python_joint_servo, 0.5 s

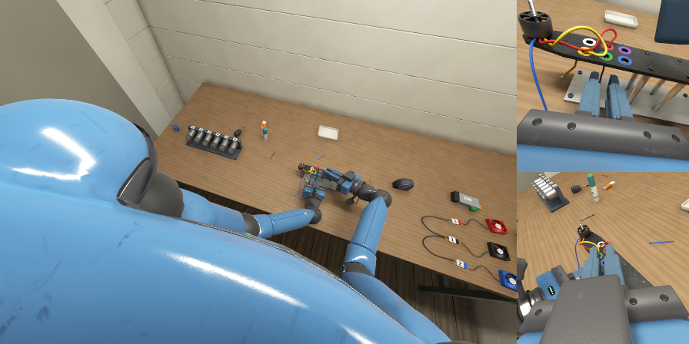R joints 6 13 77 70 -76 -82, 586 -67 944, 34 88 -34, 92 -38 -5, 10. L joints -45 15 55 -83 -54 -77, 582 -28 853, 93 21 -30, 21 -98 0, 14. Torso joints 746. Base. Camera 91 30 1653, 43 23 -87, 47 -88 0
right.servo_j([0.108, 0.218, 1.337, 1.215, -1.323, -1.439])
right.gripper.move(0.010)
left.servo_j([-0.779, 0.255, 0.952, -1.457, -0.938, -1.336])
left.gripper.move(0.014)
torso.move(0.746)
base.move(0.000, 0.000, 0.000)

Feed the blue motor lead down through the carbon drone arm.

right.servo_j([0.001, 0.072, 1.666, 0.848, -1.255, -0.901])
right.gripper.move(0.039)
left.servo_j([-0.876, -0.042, 1.359, -1.425, -0.997, -1.428])
left.gripper.move(0.020)
